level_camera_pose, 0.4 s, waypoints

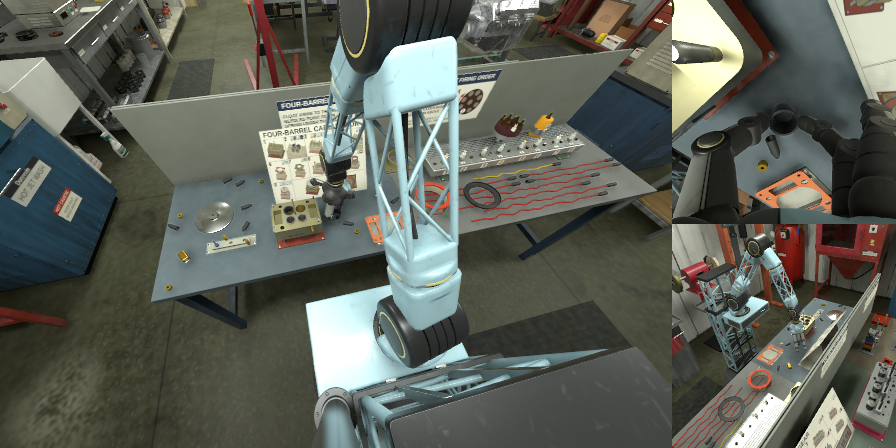R 0 754 563, 1 100 3, 45 -3 89, 36, tips 0 -31 175, 30 106 171, 0 29 178, -30 106 170. Base. Camera 1614, 0 83 55, 100 0 0
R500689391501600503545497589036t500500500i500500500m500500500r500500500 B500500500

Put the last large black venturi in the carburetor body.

R500680391501600503553497585021t500510497i500496502m500485496r500492505
